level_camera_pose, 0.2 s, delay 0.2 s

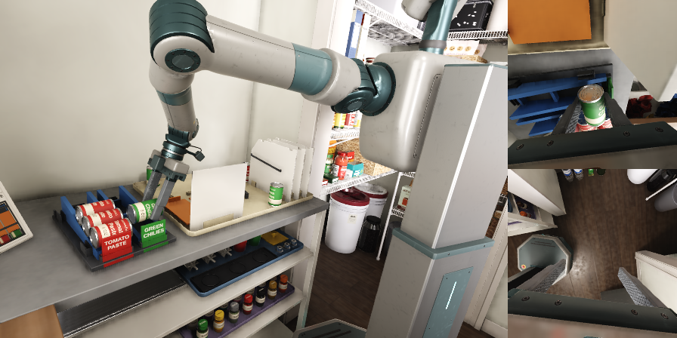R 835 324 1229, 0 100 0, 92 0 39, 128. L -260 378 743, -29 93 -23, 72 5 -69, 53. Base. Camera 467, 3 29 96, 100 -10 0
R709581557500600500592500539128 L435595436471593477572505431053 B500500500

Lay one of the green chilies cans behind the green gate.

L435598436471593476572505431043
